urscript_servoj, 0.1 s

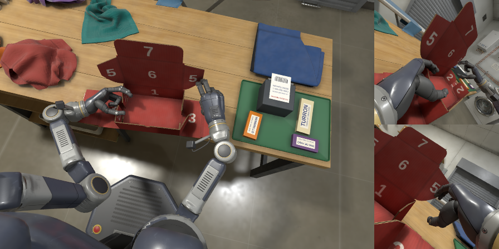R joints 61 4 -40 101 78 -48 -71, 542 -200 888, 70 35 -62, 55 28 79, 60, tips 15 9 124, 24 84 125, 6 84 125, -10 40 66, -21 39 59. L joints -65 30 110 93 56 -98 -17, 444 59 856, -4 -99 -15, -99 5 -9, 56, tips 25 -15 124, 24 -85 125, 11 -87 125, -10 -41 65, -21 -40 58. Torso joints 517. Base. Camera 165 -201 1610, 33 3 -95, 23 -97 5
servoj([1.0585, 0.0634, -0.7022, 1.7598, 1.3681, -0.8450, -1.2366]) # right
rq_move(97) # right
set_thumb([0.015, 0.009, 0.124]) # right
set_index([0.024, 0.084, 0.125]) # right
set_middle([0.006, 0.084, 0.125]) # right
set_ring([-0.010, 0.040, 0.066]) # right
set_little([-0.021, 0.039, 0.059]) # right
servoj([-1.1390, 0.5300, 1.9122, 1.6258, 0.9853, -1.7094, -0.3007]) # left
rq_move(105) # left
set_thumb([0.025, -0.015, 0.124]) # left
set_index([0.024, -0.085, 0.125]) # left
set_middle([0.011, -0.087, 0.125]) # left
set_ring([-0.010, -0.041, 0.065]) # left
set_little([-0.021, -0.040, 0.058]) # left
set_torso([0.517])
set_base([0.000, 0.000, 0.0000])

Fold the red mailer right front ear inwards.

servoj([1.0130, 0.1188, -0.7238, 1.6890, 1.4008, -0.7683, -1.2532]) # right
rq_move(96) # right
set_index([0.023, 0.085, 0.125]) # right
set_middle([0.006, 0.085, 0.125]) # right
servoj([-1.1340, 0.5260, 1.9219, 1.6004, 0.9761, -1.7097, -0.2969]) # left
rq_move(93) # left
set_thumb([0.015, -0.009, 0.124]) # left
set_middle([0.006, -0.086, 0.126]) # left
set_little([-0.022, -0.040, 0.058]) # left
set_torso([0.516])
